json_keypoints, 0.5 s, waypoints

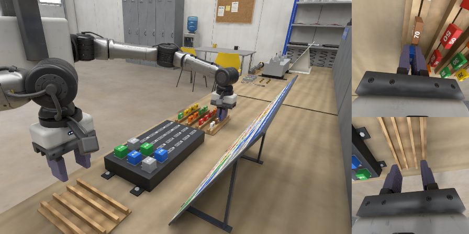R 565 -198 134, 0 0 -100, 0 -100 0, 40. L 636 446 38, 0 0 -100, -100 0 0, 8. Base. Camera 928 -386 409, -49 77 -41, 84 55 3
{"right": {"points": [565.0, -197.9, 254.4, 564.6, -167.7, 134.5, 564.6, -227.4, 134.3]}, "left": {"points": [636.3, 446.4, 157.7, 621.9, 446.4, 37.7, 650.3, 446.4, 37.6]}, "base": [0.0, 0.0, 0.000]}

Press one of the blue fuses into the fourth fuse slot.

{"right": {"points": [564.2, -197.7, 254.5, 563.8, -167.5, 134.6, 563.8, -227.2, 134.4]}, "left": {"points": [635.1, 438.8, 190.4, 624.8, 438.9, 70.4, 644.9, 438.9, 70.3]}, "base": [-0.5, -0.1, 0.000]}
